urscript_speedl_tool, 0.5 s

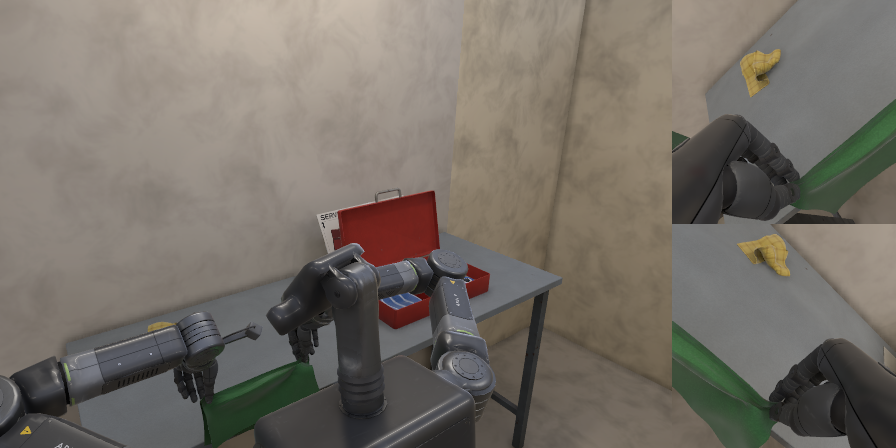R -85 643 888, 2 100 -1, -65 2 76, 0, tips 14 42 125, 21 54 126, 4 52 126, -13 47 122, -28 49 109. L -272 644 765, 1 100 -2, 46 -2 -89, 0, tips 15 -38 125, 21 -51 126, 5 -49 125, -12 -47 122, -28 -49 109. Base. Camera 782, 0 34 94, 100 1 0

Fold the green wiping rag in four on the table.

speedl(in_tool([0.002, -0.016, 0.112, 0.15, 0.02, 0.01]), a=5) # right
rq_move(255) # right
set_thumb([0.000, 0.000, 0.000]) # right
set_index([0.000, 0.000, 0.000]) # right
set_middle([0.000, 0.000, 0.000]) # right
set_ring([0.000, 0.000, 0.000]) # right
set_little([0.000, 0.000, 0.000]) # right
speedl(in_tool([0.002, 0.018, 0.110, -0.15, 0.01, 0.00]), a=5) # left
rq_move(255) # left
set_thumb([0.000, 0.000, 0.000]) # left
set_index([0.000, 0.000, 0.000]) # left
set_middle([0.000, 0.000, 0.000]) # left
set_ring([0.000, 0.000, 0.000]) # left
set_little([0.000, 0.000, 0.000]) # left
set_base([0.000, 0.000, 0.000])
